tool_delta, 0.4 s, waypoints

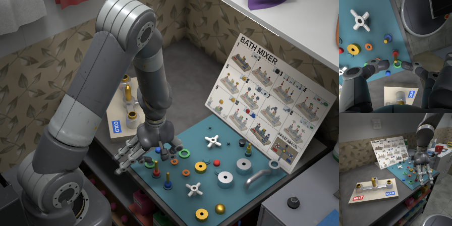R -39 1257 1054, 0 100 0, -97 0 -23, 27, tips 0 -27 158, 30 125 157, 0 24 160, -30 122 159. Base. Camera 1343, 0 71 71, 100 0 0

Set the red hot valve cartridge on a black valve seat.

R497502526500500500500t500500500i500500500m500501500r500503497 B500500499
